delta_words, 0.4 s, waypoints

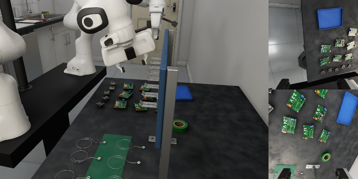R -1 268 797, 30 95 6, 94 -30 18, 75. L 120 229 1157, -1 97 -26, -18 -26 -95, 80. Camera 1274, 0 42 91, 100 -1 0

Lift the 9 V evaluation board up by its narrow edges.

R right 26 down 55 away 61 tipnear 14 ccw 30 tipright 3 L left 4 up 7 near 11 tipnear 4 ccw 38 tipleft 12
